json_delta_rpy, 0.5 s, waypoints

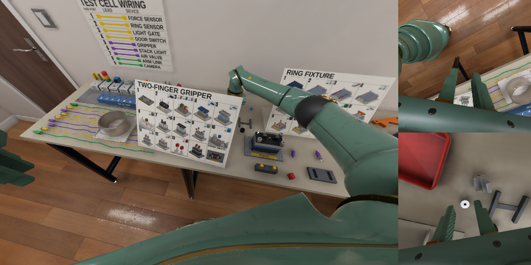R 572 -299 52, -1 -1 -100, -2 -100 1, 33. L 304 295 296, 0 0 -100, 91 40 0, 25. Base. Camera 126 -19 553, 59 -15 -80, -25 -97 0

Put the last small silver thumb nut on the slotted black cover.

{"right": {"position": {"x": -1.1, "y": 0.0, "z": -14.1}, "rotation": {"roll": -0.1, "pitch": -0.4, "yaw": 0.6}, "grip": 0.27}, "left": {"position": {"x": 0.0, "y": 0.1, "z": -0.1}}, "base": {"forward": 0.0, "left": 0.1, "turn_left": 0.0}}
